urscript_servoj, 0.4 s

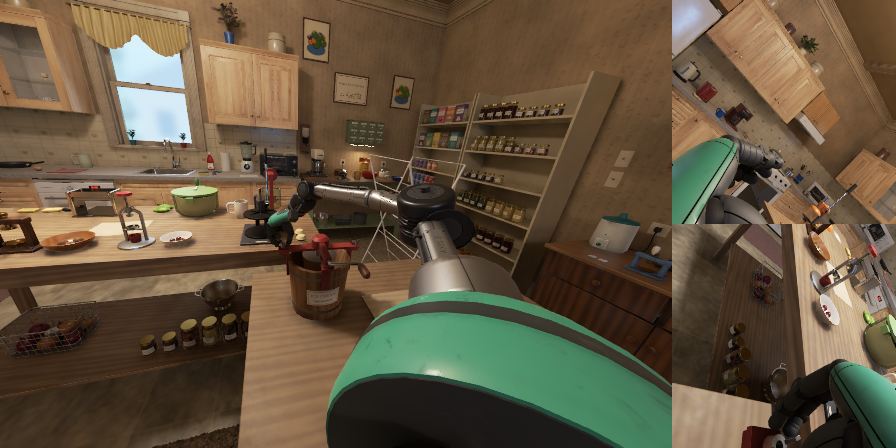R joints -41 109 35 67 118 -47 -40, 548 -583 1058, 8 -22 -97, 95 32 0, 19, tips 14 29 124, 23 62 124, 6 65 125, -10 40 64, -21 39 57. L joints 17 -5 13 135 13 -45 67, 529 255 1245, 83 -54 9, -51 -82 -25, 96, tips 15 12 123, 21 -106 124, 4 -106 125, -13 -107 122, -28 -104 102. Torso joints 284. Base. Head -60 18. Camera 79 -81 1387, 45 -82 -35, -86 -50 7
servoj([-0.7114, 1.8988, 0.6120, 1.1666, 2.0594, -0.8144, -0.6939]) # right
rq_move(204) # right
set_thumb([0.014, 0.029, 0.124]) # right
set_index([0.023, 0.062, 0.124]) # right
set_middle([0.006, 0.065, 0.125]) # right
set_ring([-0.010, 0.040, 0.064]) # right
set_little([-0.021, 0.039, 0.057]) # right
servoj([0.2939, -0.0791, 0.2243, 2.3523, 0.2344, -0.7787, 1.1621]) # left
rq_move(0) # left
set_thumb([0.015, 0.012, 0.123]) # left
set_index([0.021, -0.106, 0.124]) # left
set_middle([0.004, -0.106, 0.125]) # left
set_ring([-0.013, -0.107, 0.122]) # left
set_little([-0.028, -0.104, 0.102]) # left
set_torso([0.284])
set_base([0.000, 0.000, 0.0000])
set_head([-1.0483, 0.3198])

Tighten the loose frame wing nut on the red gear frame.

servoj([-0.5497, 2.0694, 0.2916, 1.2672, 1.7399, -0.7655, 0.5565]) # right
rq_move(253) # right
set_thumb([0.016, 0.037, 0.122]) # right
set_index([0.023, 0.060, 0.124]) # right
set_middle([0.006, 0.060, 0.123]) # right
set_ring([-0.009, 0.040, 0.059]) # right
set_little([-0.021, 0.040, 0.053]) # right
servoj([0.2979, -0.0780, 0.2252, 2.3497, 0.2346, -0.7807, 1.1627]) # left
set_base([0.000, 0.000, 0.0002])
set_head([-1.0461, 0.3201])
